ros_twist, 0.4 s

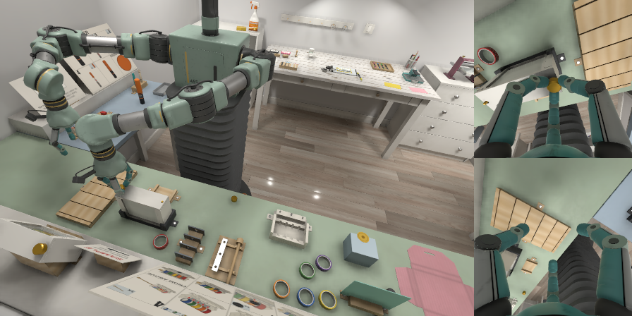R 474 -351 189, 4 -1 -100, -100 1 -4, 85, tips 0 -51 147, 44 25 147, -43 25 146. L 559 -117 137, 0 0 -100, 19 -98 0, 18, tips 0 18 146, 12 -9 146, -17 -7 146. Base. Camera 911 359 742, -71 -17 -68, -29 95 6

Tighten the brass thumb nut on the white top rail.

right_twist: {linear: {x: 0.000, y: 0.000, z: 0.000}, angular: {x: 0.00, y: 0.00, z: 0.00}}
right_gripper: {position: 0.085}
right_thumb: {thumb_x: 0.000, thumb_y: 0.000, thumb_z: 0.000}
right_index: {index_x: 0.000, index_y: 0.000, index_z: 0.000}
right_middle: {middle_x: 0.000, middle_y: 0.000, middle_z: 0.000}
left_twist: {linear: {x: 0.001, y: -0.001, z: 0.001}, angular: {x: 0.00, y: 0.00, z: -0.37}}
left_gripper: {position: 0.003}
left_thumb: {thumb_x: 0.000, thumb_y: 0.000, thumb_z: 0.000}
left_index: {index_x: 0.004, index_y: 0.003, index_z: 0.000}
left_middle: {middle_x: 0.002, middle_y: -0.005, middle_z: -0.001}
cmd_vel: {linear: {x: 0.000, y: 0.000}, angular: {z: 0.000}}
